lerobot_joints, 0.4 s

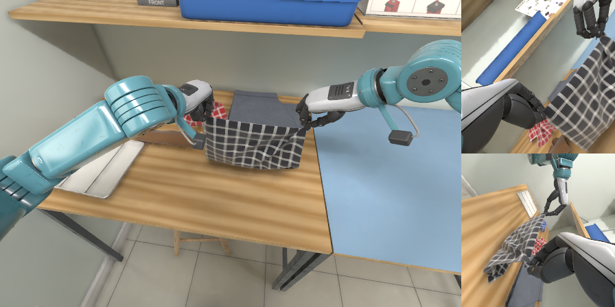R joints 96 47 -85 104 86 -47 -30, 559 -121 1012, 41 0 -91, 16 98 7, 0, tips 16 41 123, 21 56 125, 4 56 125. L joints 59 38 -49 127 20 -84 46, 542 135 1013, 40 0 -92, -89 25 -38, 0, tips 14 -44 123, 20 -55 125, 4 -52 123. Torso joints 279. Base. Head 9 49. Camera 156 11 1332, 65 10 -75, 15 -99 0
{"right_j1.pos": 96.0, "right_j2.pos": 47.4, "right_j3.pos": -84.6, "right_j4.pos": 104.3, "right_j5.pos": 86.5, "right_j6.pos": -47.0, "right_j7.pos": -30.2, "right_grip.pos": 0, "right_thumb_x.pos": 16.5, "right_thumb_y.pos": 41.3, "right_thumb_z.pos": 123.5, "right_index_x.pos": 21.3, "right_index_y.pos": 56.3, "right_index_z.pos": 125.4, "right_middle_x.pos": 3.9, "right_middle_y.pos": 56.2, "right_middle_z.pos": 125.1, "left_j1.pos": 58.7, "left_j2.pos": 37.6, "left_j3.pos": -49.2, "left_j4.pos": 127.2, "left_j5.pos": 20.4, "left_j6.pos": -84.1, "left_j7.pos": 45.9, "left_grip.pos": 0, "left_thumb_x.pos": 14.5, "left_thumb_y.pos": -44.2, "left_thumb_z.pos": 122.6, "left_index_x.pos": 20.1, "left_index_y.pos": -55.3, "left_index_z.pos": 124.8, "left_middle_x.pos": 4.1, "left_middle_y.pos": -52.1, "left_middle_z.pos": 123.4, "t1.pos": 279.4, "forward.pos": 0.0, "left.pos": 0.0, "turn_left.pos": 0.0, "pan.pos": 8.7, "tilt.pos": 48.8}

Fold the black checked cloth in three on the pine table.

{"right_j1.pos": 92.4, "right_j2.pos": 50.3, "right_j3.pos": -86.2, "right_j4.pos": 110.4, "right_j5.pos": 84.0, "right_j6.pos": -45.7, "right_j7.pos": -26.2, "right_grip.pos": 0, "right_thumb_x.pos": 16.3, "right_thumb_y.pos": 47.3, "right_thumb_z.pos": 121.4, "right_index_x.pos": 20.8, "right_index_y.pos": 50.3, "right_index_z.pos": 123.3, "right_middle_x.pos": 4.1, "right_middle_y.pos": 54.0, "right_middle_z.pos": 124.2, "left_j1.pos": 54.1, "left_j2.pos": 40.0, "left_j3.pos": -51.6, "left_j4.pos": 132.3, "left_j5.pos": 18.9, "left_j6.pos": -85.9, "left_j7.pos": 49.5, "left_grip.pos": 0, "left_thumb_x.pos": 16.9, "left_thumb_y.pos": -57.7, "left_thumb_z.pos": 117.5, "left_index_x.pos": 19.7, "left_index_y.pos": -43.2, "left_index_z.pos": 119.7, "left_middle_x.pos": 4.4, "left_middle_y.pos": -49.3, "left_middle_z.pos": 122.0, "t1.pos": 279.6, "forward.pos": 0.0, "left.pos": -0.1, "turn_left.pos": 0.0, "pan.pos": 8.7, "tilt.pos": 48.8}
